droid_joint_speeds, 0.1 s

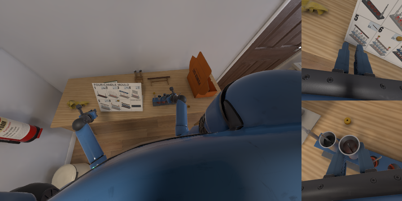R joints 31 -5 92 37 -59 122, 509 -340 919, 68 19 -71, 27 -96 0, 27. L joints 13 -5 109 14 -61 160, 550 276 1013, 70 -6 -71, -8 -100 0, 16. Torso joints 830. Base. Camera 92 -25 1739, 46 -18 -87, -37 -93 0

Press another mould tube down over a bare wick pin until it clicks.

[-0.01, 0.04, -0.22, 0.07, 0.14, -0.12, 1.00, -0.01, 0.01, -0.01, -0.01, 0.00, 0.01, 0.83, 0.000, 0.000, 0.000, 0.00]
